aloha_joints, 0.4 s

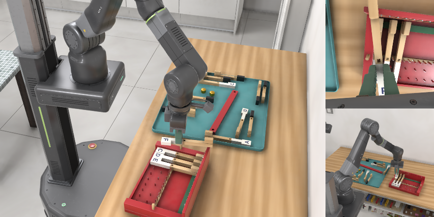R joints 30 47 84 0 49 -34, 477 -316 118, 0 0 -100, 6 -100 0, 11. Torso joints 483. Base. Camera 610 -1197 965, -16 76 -63, 98 20 -1
[0.524, 0.812, 1.469, 0.006, 0.859, -0.590, 0.10, 0.483, 0.000, 0.000, 0.000]

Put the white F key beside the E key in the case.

[0.645, 0.838, 1.425, 0.004, 0.875, -0.512, 0.00, 0.483, 0.000, 0.000, 0.000]
